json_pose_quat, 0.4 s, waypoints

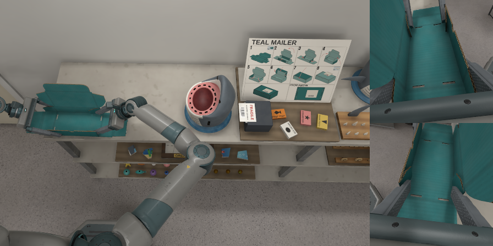R 626 -52 26, 0 77 -63, 100 -1 0, 88. L 629 113 19, 0 -82 -57, -100 1 -1, 120. Base. Camera 70 -450 1230, 42 0 -91, 2 -100 0
{"right": {"position": [0.626, -0.052, 0.026], "rotation": [0.302, -0.642, -0.637, -0.302], "gripper": 0.088}, "left": {"position": [0.629, 0.113, 0.019], "rotation": [0.327, 0.622, -0.631, 0.328], "gripper": 0.120}, "base": [0.000, 0.000, 0.000]}

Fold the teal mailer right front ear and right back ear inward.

{"right": {"position": [0.626, -0.045, 0.025], "rotation": [0.304, -0.644, -0.633, -0.304], "gripper": 0.091}, "left": {"position": [0.629, 0.112, 0.018], "rotation": [0.327, 0.625, -0.629, 0.327], "gripper": 0.110}}
